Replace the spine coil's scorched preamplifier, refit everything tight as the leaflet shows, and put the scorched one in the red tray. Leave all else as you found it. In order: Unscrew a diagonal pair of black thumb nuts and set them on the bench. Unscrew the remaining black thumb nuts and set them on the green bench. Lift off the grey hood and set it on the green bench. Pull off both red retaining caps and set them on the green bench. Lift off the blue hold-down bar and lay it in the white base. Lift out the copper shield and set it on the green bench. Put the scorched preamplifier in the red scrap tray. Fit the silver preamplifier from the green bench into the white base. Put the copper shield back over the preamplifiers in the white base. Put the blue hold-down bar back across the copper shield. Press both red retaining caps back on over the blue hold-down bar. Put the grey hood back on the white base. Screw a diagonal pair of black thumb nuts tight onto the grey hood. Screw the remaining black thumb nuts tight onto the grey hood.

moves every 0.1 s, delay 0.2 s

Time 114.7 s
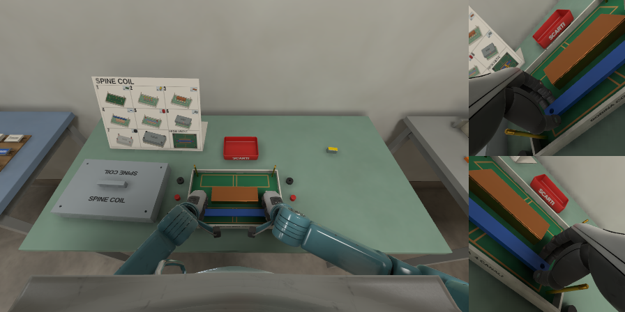C553 R532655306500600499501501600020t515529624i524563625m506564625e596601246 L476655307500600500499500400019t515472624i524438626m507438625e427608227 E500553

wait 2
Rt500506499i500497500m500497499 Lt501494499i499503499m500502499
Rt499500500i500499500m500499500 Lt500499500i500501500m500501500
Rt500499500i500501500m500501500 Lt500501500i500499500m500499500
Rt500499500i500502500m500502500 Lt500501500i500498500m500498500
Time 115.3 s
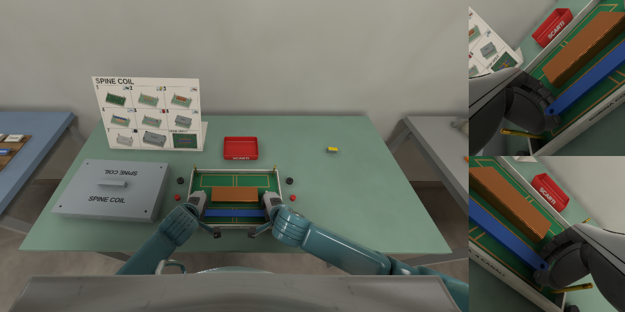C553 R532656306500600499501501600020t515529624i524564625m506564625e596601246 L476656307500600500499500400020t515473624i524438626m507437625e427608226 E500553

Rt500498500i500503500m500503500 Lt500502500i500497500m500497500
Rt500497500i500503500m500503500 Lt500502500i500496500m500497500
Rt500494500i500506500m500506500 Lt500506500i500490500m500493500
Rt501494500 Lt500507500i500490500
